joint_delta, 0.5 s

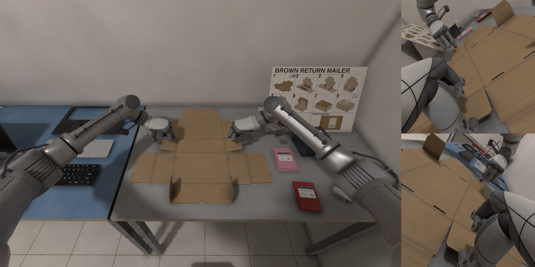R joints 42 36 -36 79 92 -71 -62, 663 -157 29, 1 17 -99, 1 99 17, 12, tips 14 18 124, 22 45 69, 6 47 80, -11 43 71. L joints 45 38 -43 78 97 -67 -62, 665 149 29, 0 -17 -99, 0 99 -17, 14, tips 14 -16 124, 22 -45 69, 6 -47 80, -11 -43 71. Torso joints 760. Base. Head 0 47. Camera 137 0 658, 68 0 -73, 0 -100 0

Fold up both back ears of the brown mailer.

R524489495538488499564496t501505499i500500500m500500500r500500500 L529497485541495509565496t501496499i500500500m500501501r500500500 T501 B500500500
